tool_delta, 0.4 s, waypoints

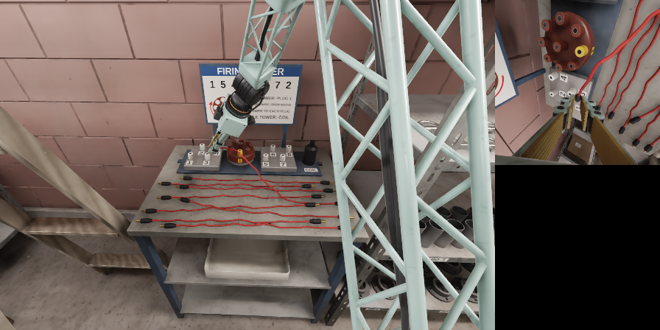R -142 475 761, -45 84 31, -1 34 -94, 15. Base. Head -12 37. Camera 612, 0 60 80, 100 0 0

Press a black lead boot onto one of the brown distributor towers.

R523459477487533459485 B500500500 E500500
